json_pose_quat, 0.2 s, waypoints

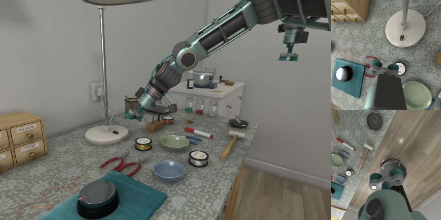R 533 2 331, 0 0 -100, 0 -100 0, 40. L 565 561 124, 18 58 -79, 61 -70 -37, 40. Camera -75 607 336, 93 -23 -28, -23 -97 4
{"right": {"position": [0.533, 0.002, 0.331], "rotation": [0.000, -1.000, 0.000, 0.000], "gripper": 0.040}, "left": {"position": [0.565, 0.561, 0.124], "rotation": [0.262, -0.903, -0.286, -0.185], "gripper": 0.040}}

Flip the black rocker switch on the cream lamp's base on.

{"right": {"position": [0.532, 0.002, 0.331]}, "left": {"position": [0.636, 0.605, 0.103], "rotation": [0.269, -0.898, -0.291, -0.191]}}
